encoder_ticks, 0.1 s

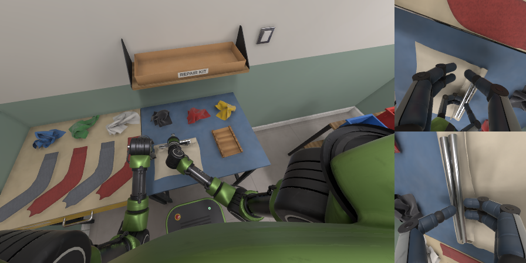R joints -42 -2 97 -52 -52 -120, 516 26 803, 43 0 -90, -90 2 -43, 12, tips 0 -15 129, 12 14 131, -12 14 131. L joints -14 -7 122 -17 -78 -156, 461 160 863, 0 0 -100, 98 21 0, 14, tips 0 16 145, 12 -15 146, -12 -15 147. Torso joints 613. Base. Camera 99 -16 1604, 51 -12 -85, -23 -97 0
1570,2029,3156,1456,1461,685,12,0,-15,129,12,14,131,-12,14,131,1893,1969,3431,1859,1162,273,14,0,16,145,12,-15,146,-12,-15,147,613,0,0,2048

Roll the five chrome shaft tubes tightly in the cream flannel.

1570,2030,3162,1461,1456,678,12,0,-15,129,12,13,131,-12,13,131,1893,1969,3431,1859,1162,273,14,0,16,145,12,-16,147,-12,-15,146,613,0,0,2048
